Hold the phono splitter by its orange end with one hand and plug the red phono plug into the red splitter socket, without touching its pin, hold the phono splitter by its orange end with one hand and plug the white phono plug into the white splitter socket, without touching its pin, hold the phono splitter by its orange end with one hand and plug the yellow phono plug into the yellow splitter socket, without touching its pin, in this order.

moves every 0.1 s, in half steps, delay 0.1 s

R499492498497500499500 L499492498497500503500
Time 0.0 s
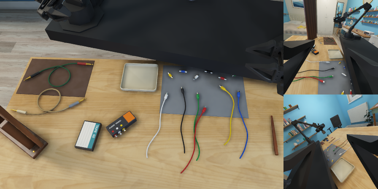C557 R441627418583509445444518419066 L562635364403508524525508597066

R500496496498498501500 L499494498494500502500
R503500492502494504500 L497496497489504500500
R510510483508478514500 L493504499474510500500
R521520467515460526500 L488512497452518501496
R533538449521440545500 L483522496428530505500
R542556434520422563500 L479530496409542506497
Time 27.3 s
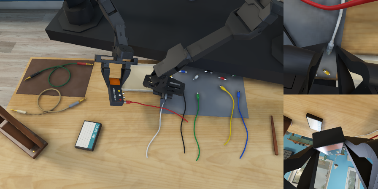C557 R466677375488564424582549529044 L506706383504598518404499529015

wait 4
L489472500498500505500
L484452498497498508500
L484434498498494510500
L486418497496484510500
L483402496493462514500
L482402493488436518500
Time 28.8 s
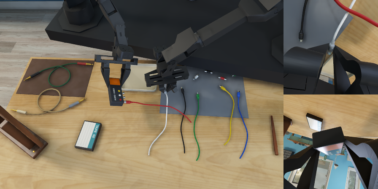C557 R466677375488564424582549529044 L505693381487599507407491463010

L484426487510384544500
L469430483517388549500
L449436478523392553500
L420452465528398555500
L394468456531408556500
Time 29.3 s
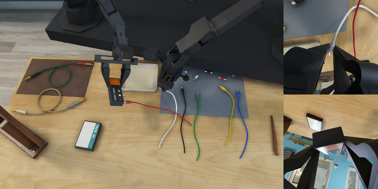C557 R466677375488564424582549529044 L502687378463593493471482406010

L383474454526426552500
L385480454522446541500
L402470464514468527500
L422466475507484517500
L447468483
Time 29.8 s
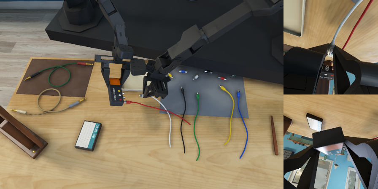C557 R466677375488564424582549529044 L483685371443581485525500403010

L465472489
L477474492
hold
hold
hold
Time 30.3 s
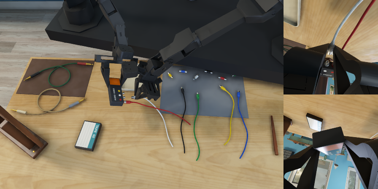C557 R466677375488564424582549529044 L477684369442580485527502404010

L486474493499500507500
L481470491500502511500
L477466488
L476464484500502511500
L476466484
L479468487499500507500
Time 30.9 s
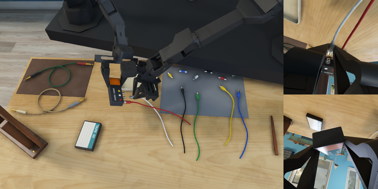C557 R466677375488564424582549529044 L476682369440579486526503403010

hold
hold
hold
hold
L488476492
L485476491
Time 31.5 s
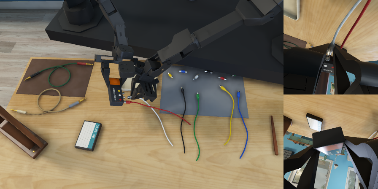C557 R466677375488564424582549529044 L474681368439578486526503403010

L485474491
L485474489
L483470490
L480468489
L480464489499498507500
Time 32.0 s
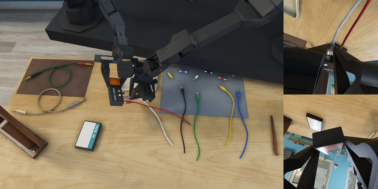C557 R466677375488564424582549529044 L473681368439578486526503403010

L482462488
R504478494497498497500 L483462490498498510500
L485462489
hold
hold
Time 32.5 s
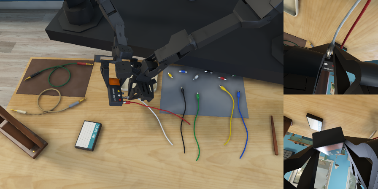C557 R465677374488564424582549529044 L472680367439578486526503403010

R521484504497492499500 L479450492496502510500
R539488514500484500500 L472438490495506513500
R560494524501476502500 L464416492493508518500
R580498535503468503500 L457398492490508522500
R584500538502466506500 L456394495491508519500
L456398495492508517500
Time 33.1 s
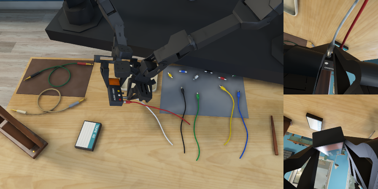C557 R465676374489564424583548529044 L471679367439578487522501402010

R587502541 L459402496492510517500
L464408496491510519500
L464394498488510529500
L464384498489506535500
L465398504492502532500
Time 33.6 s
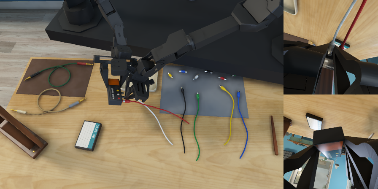C557 R465676374489565424583547528045 L470676365440579489517498401010

R590500542503464507500 L468410512496498526500
L471408513
hold
L471406513496500521500
hold
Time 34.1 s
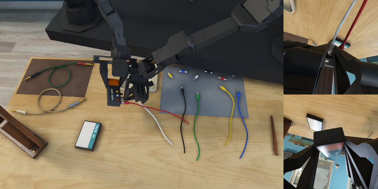C557 R465677374489565425584547528045 L469678365437577487517498402010

hold
R573494529500470504500 L471420508501500522500
R557490521501478502500 L472436505507500521500
R539490514500484500500 L477448503513498520500
R521492508500492500500 L481460502517496519500
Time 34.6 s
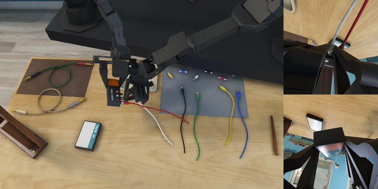C557 R464677374489565425584547528045 L469678365436576489518501402010

R507488501499498498500 L488478503519494514500
R492486497497504499500 L495494504520494511500
R486484493497508497500 L498504505518494507500
R482480488496510495500 L500508504517496504500
R494480492496506495500 L499502503
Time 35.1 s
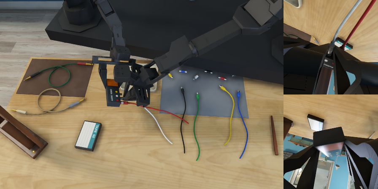C557 R464677374488565425583547528044 L468679365432573496520513403010

R506478493494500496500 L497496503505498502500
R508476492
R508476492
hold
hold
L494484501500500504510
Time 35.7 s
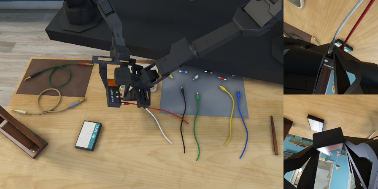C557 R464677374488565425584547528043 L468680365432574498520516403010

L491476499500500504506
R508478492494498496500 L491458495497500508500
L492444492498500510500
L503438492
L517436495
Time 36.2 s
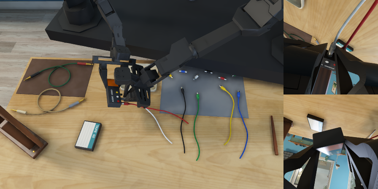C557 R464677374489565425584547528043 L468680366432574498520516403016

L541436500495500509500
L564438507492504506504
L590450516488516497500
L611464525484526487504
L626476525479536481500
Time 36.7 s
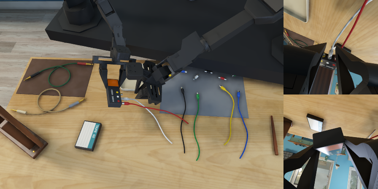C557 R464677374489565425584547528043 L483679369436577500512510401022

L636484522477542477504
L640488523479548476500
L640490523481550476500
L639492525483552477500
L638496528488552477503
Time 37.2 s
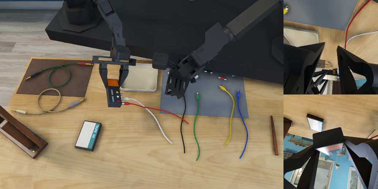C557 R464677374489565425584547528043 L508683374453588507483499402026

L640500532491552478500
L643504530495552478500
L643506530498552479500
L643508528502550480500
L635512527505548481500
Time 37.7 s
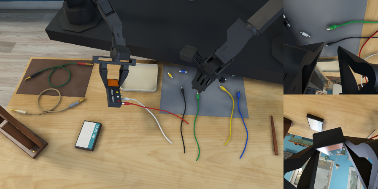C557 R464677374489565425584547528043 L538688381475595518446501416029

L625518523507542482500
L602528520509532485500
L578536515508522488500
L547530508506512493500
L524524505
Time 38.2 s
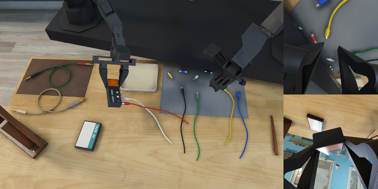C557 R464677374489565425584547528043 L560695386493596527427514433029

hold
hold
hold
hold
L501504502500498500497
L502510504499498498491
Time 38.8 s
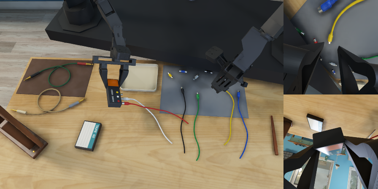C557 R464677374489565425584547528043 L561697387494596528427515434029

L505524507498496496500
L507536512498496494500
L506540515
L504536514
L501526508
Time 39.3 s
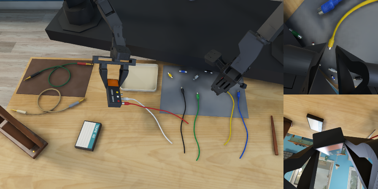C557 R464677374489565425584547528043 L563703388497596527429517432020

L501516506
hold
hold
hold
L499500503500502500480
